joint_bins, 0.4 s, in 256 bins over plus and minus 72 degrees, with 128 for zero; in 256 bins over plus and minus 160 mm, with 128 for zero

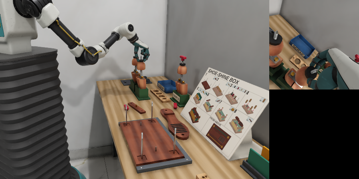R joints 31 15 85 -4 -84 28, 573 -387 257, 0 1 -100, 84 -55 0, 26, tips 15 28 124, 25 70 125, 6 67 125, -10 41 57, -22 41 52. Torso joints 453. Base. Camera -636 -1089 536, 80 50 -33, 53 -85 -1

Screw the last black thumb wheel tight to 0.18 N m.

149 115 88 85 106 203 30 128 128 128 128 128 128 128 128 128 127 129 128 128 128 128 128 128 128 128
